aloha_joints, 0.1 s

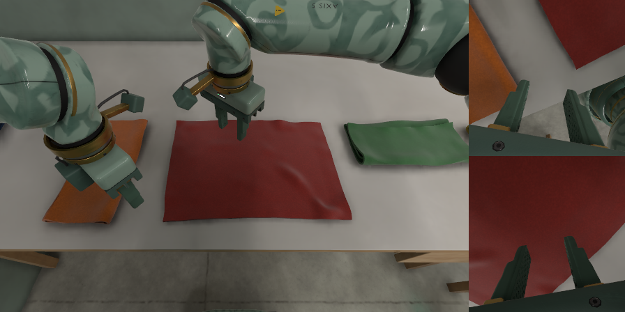R joints 110 11 -92 92 -123 108 86, 511 4 895, 7 -2 -100, 63 77 3, 40. L joints 106 52 -88 138 133 -112 82, 366 186 889, -5 0 -100, -64 -77 3, 41. Torso joints 204. Base. Head 0 54. Camera 201 0 1226, 58 0 -81, 0 -100 0
[1.859, 0.912, -1.539, 2.400, 2.314, -1.949, 1.434, 0.37, 1.918, 0.192, -1.612, 1.606, -2.155, 1.879, 1.502, 0.37, 0.204, 0.000, 0.000, 0.000, -0.001, 0.948]

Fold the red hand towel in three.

[1.882, 0.867, -1.570, 2.388, 2.291, -1.920, 1.581, 0.37, 1.926, 0.126, -1.629, 1.497, -2.147, 1.837, 1.358, 0.37, 0.204, 0.000, 0.000, 0.000, -0.001, 0.950]
